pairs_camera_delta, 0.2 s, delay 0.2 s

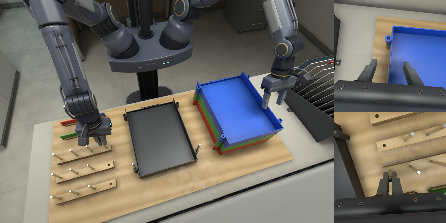R -258 122 689, 0 66 75, -99 10 -9, 6. L 430 -33 713, 9 82 56, -96 23 -17, 60. Base. Camera 749, 3 -52 -85

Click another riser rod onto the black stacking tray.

R: position x=+9 y=-49 z=-47 rotation rx=+0.0 ry=-0.2 rz=-0.4 grip=-6 | L: position x=+0 y=+0 z=+0 | base forward=+0 left=+0 turn_left=+0.0
